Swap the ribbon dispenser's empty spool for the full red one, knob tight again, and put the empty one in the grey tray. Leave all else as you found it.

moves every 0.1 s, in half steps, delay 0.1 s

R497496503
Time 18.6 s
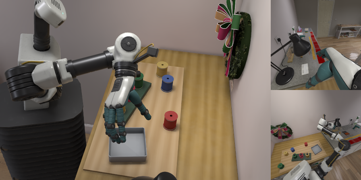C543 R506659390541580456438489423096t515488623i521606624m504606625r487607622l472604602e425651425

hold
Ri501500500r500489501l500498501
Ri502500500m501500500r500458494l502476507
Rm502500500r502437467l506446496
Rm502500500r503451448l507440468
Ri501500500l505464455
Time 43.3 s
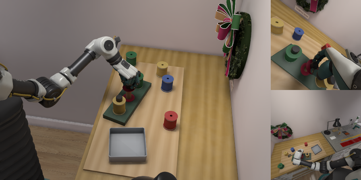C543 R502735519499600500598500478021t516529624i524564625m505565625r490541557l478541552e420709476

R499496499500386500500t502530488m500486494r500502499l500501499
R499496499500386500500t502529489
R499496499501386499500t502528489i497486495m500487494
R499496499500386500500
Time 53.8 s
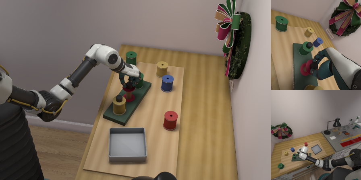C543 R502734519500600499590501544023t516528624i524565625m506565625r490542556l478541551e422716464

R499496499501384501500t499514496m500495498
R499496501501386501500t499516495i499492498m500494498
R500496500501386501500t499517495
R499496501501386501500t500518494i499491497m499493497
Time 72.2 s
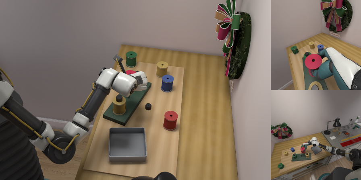C543 R504718504469573561589500545021t515528624i523564625m507564625r490541561l478540555e442715415

R499496425500538500500
R497500427500538500500
R498502429500540500500
R496508431500540500500
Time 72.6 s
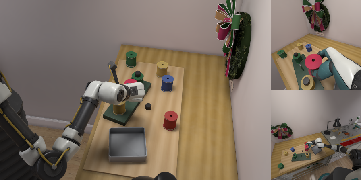C543 R504718489486573567598500520021t515528624i523564625m507564625r490541561l478540555e439711394

R498514435501540501500
R498522438501540501500
R499528442500540500500
R498534446500540500500
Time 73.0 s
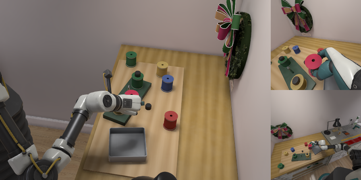C543 R505721477503573568600500496021t515528624i523564625m507564625r490541561l478540555e435704380

R498540449500540500500
R497548451500540500500
R498552452500540500500
R498556455500540500500
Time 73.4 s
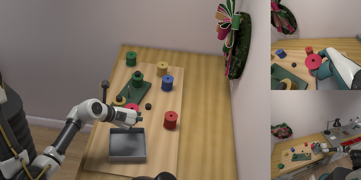C543 R505730465523573564594500466021t515528624i523564625m507564625r490541561l478540555e426708377

R499550463500534500500
R499536475499526501500
R500520486499516501500
R501508496
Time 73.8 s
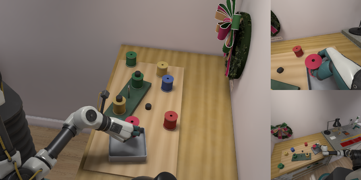C543 R506739458535573559586500448021t515528624i523564625m507564625r490541561l478540555e416716382

hold
hold
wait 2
Rt499503500
hold
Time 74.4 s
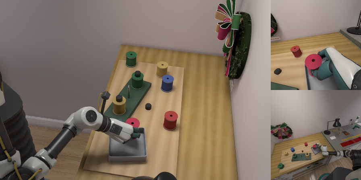C543 R506740457537573557584500446021t515528624i523564625m507564625r490541561l478540555e415717384

R500498506
hold
hold
hold
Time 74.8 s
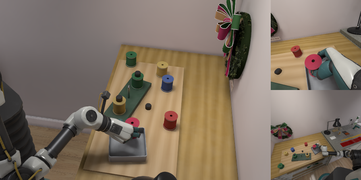C543 R506740458537573557584500446021t515528624i523564625m507564625r490541561l478540555e415718384

R499510501
R499524501
R500544500
R501554501
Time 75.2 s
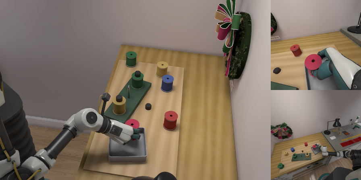C543 R506743457537573557584500446021t515528624i523564625m507564625r490541561l478540555e413719385

R499550501
R499534501i500499500
R499514501t500501500m500499500
Rt500499500i500501500m500501500
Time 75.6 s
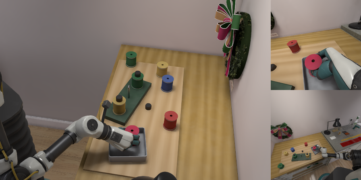C543 R506752457537573557584500446021t515528624i523564625m507564625r490541561l478540555e409721388

Rt500497500i500504500m500503500
R500498503t500495500i500506500m500505500
Rt500490500i500511500m500512500r500500502l500500502
Rt500492500m500510500l500499503
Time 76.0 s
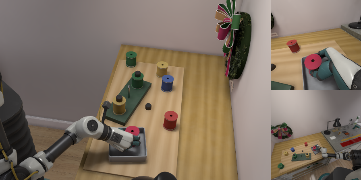C543 R506753457537573557584500446030t515523625i523569625m507568625r490541561l478540555e409722388

Rr500500502
R499496501t500499500r500500502l501499502
R494490495t500499500i500502500m500501500r500500502
R488482486
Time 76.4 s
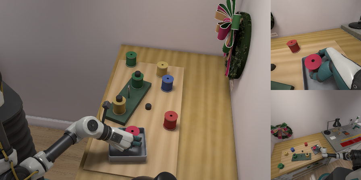C543 R506752457537573557584500446044t515517625i523576625m507577625r490541564l479539559e409722389

R481466471r500499501
R476450461t500497500i500503500m500503500r500499501
R495432473501494499500t500487500i500513500m500513500
R525422499501486499500r500500501
